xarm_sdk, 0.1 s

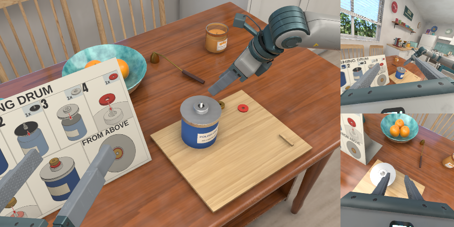R 593 -441 174, 54 2 -84, 4 -100 0, 52. L 584 54 386, 30 -95 -9, -87 -31 37, 128. Camera 284 215 786, 41 -57 -71, -82 -58 -1
right.set_servo_cartesian([592.6, -441.0, 174.2, -179.9, -32.5, 2.0])
right.set_gripper_position(347)
left.set_servo_cartesian([583.5, 53.7, 385.8, 103.9, -67.4, 4.6])
left.set_gripper_position(850)

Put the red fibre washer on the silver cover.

right.set_servo_cartesian([574.6, -496.8, 147.2, -179.8, -33.0, -3.0])
left.set_servo_cartesian([583.6, 53.3, 385.8, 103.8, -67.4, 4.7])
